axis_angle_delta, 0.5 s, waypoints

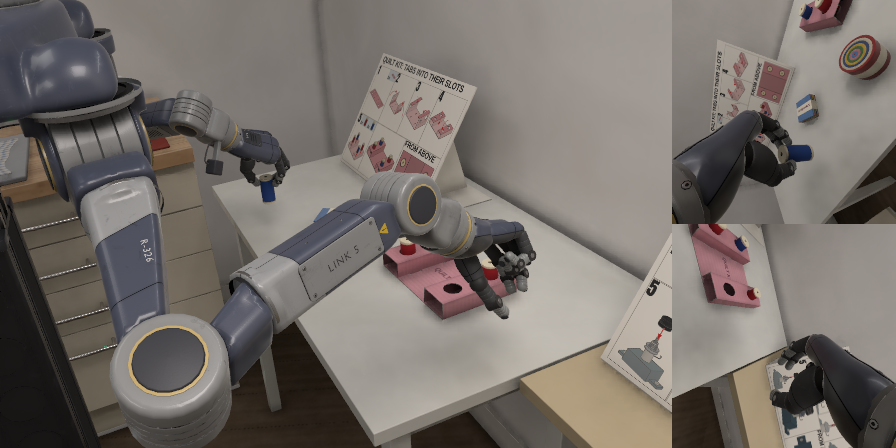R 523 -359 913, 33 -33 -88, 80 59 8, 39, tips 15 20 124, 23 74 126, 6 74 125, -10 41 65, -21 39 60. L 376 265 886, 12 48 -87, -97 23 0, 22, tips 15 -28 124, 24 -65 125, 6 -66 125, -10 -41 57, -22 -41 52. Base. Camera 99 -917 1391, 30 84 -46, 92 -38 -10

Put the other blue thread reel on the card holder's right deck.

right position: 0.0 0.0 0.0; gripper: 3.9; thumb: 0.0 0.0 0.0; index: 0.0 0.0 0.0; middle: 0.0 0.0 0.0; ring: 0.0 0.0 0.0; little: 0.0 0.0 0.0
left position: 4.8 -11.3 0.7; rotation: 0.02 0.00 -1.00 20.3; gripper: 0.7; thumb: 0.1 -1.3 -0.3; index: -0.1 0.7 -0.2; middle: 0.0 0.7 -0.3; ring: 0.0 -0.1 -0.1; little: 0.0 0.0 0.0
base: 0.0 0.0 0.0
